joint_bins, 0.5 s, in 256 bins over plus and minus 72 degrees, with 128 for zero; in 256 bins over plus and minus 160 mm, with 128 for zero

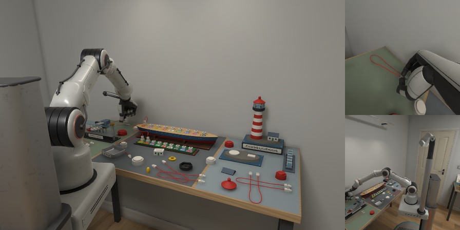R joints -2 56 65 14 25 -19, 885 89 41, 1 17 -98, 100 2 2, 0, tips 25 52 154, 26 80 156, 9 64 89, -15 61 80, -31 59 72. Torso joints 554. Base. Camera -574 -410 534, 95 11 -29, 11 -99 -2

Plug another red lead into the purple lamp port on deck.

129 101 168 172 98 122 0 128 128 128 128 128 128 128 128 128 128 128 128 128 128 128 128 128 128 128
